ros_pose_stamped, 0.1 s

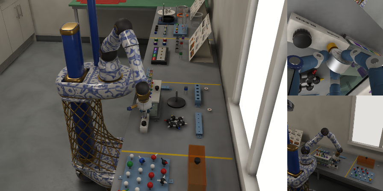R 314 -250 91, -1 41 -91, -6 91 41, 23, tips 0 -20 146, 18 10 146, -16 9 147. Base. Camera 508 -1701 1173, -11 83 -55, 99 13 -1
pose: {position: {x: 0.3143, y: -0.2501, z: 0.0910}, orientation: {x: -0.031, y: 0.977, z: 0.210, w: 0.003}}
gripper: {position: 0.0229}
thumb: {thumb_x: 0.0000, thumb_y: -0.0198, thumb_z: 0.1465}
index: {index_x: 0.0181, index_y: 0.0098, index_z: 0.1461}
middle: {middle_x: -0.0157, middle_y: 0.0088, middle_z: 0.1466}
base: {forward: 0.0000, left: 0.0000, turn_left: 0.000}

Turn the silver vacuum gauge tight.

pose: {position: {x: 0.3124, y: -0.2492, z: 0.0918}, orientation: {x: 0.146, y: 0.966, z: 0.210, w: -0.030}}
gripper: {position: 0.0080}
thumb: {thumb_x: 0.0000, thumb_y: -0.0123, thumb_z: 0.1437}
index: {index_x: 0.0095, index_y: 0.0055, index_z: 0.1427}
middle: {middle_x: -0.0068, middle_y: 0.0037, middle_z: 0.1425}
base: {forward: 0.0000, left: -0.0001, turn_left: 0.000}
